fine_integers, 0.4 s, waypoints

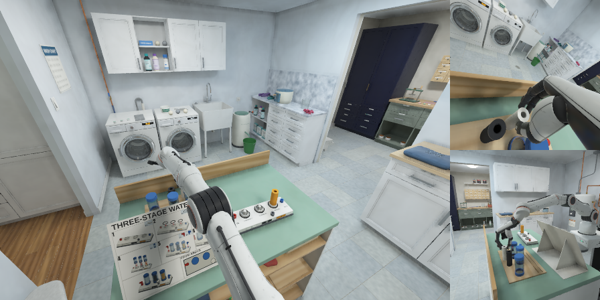R 879 221 974, 0 1 -100, 90 -43 0, 28, tips 21 40 176, 34 89 178, 9 89 178, -14 58 83, -30 58 75. Base. Camera 33 140 1644, 86 -18 -48, -20 -98 0
87896,22065,97449,-26472,-16798,-42,2755,2066,4014,17643,3440,8941,17834,870,8857,17771,-1370,5787,8317,-3028,5791,7500,0,0,0

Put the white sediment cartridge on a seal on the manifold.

87708,16879,102354,-25702,-17922,-64,1271,2192,5267,17364,3305,8169,17629,813,8304,17564,-1415,5993,8032,-3028,5891,7200,-3,13,0
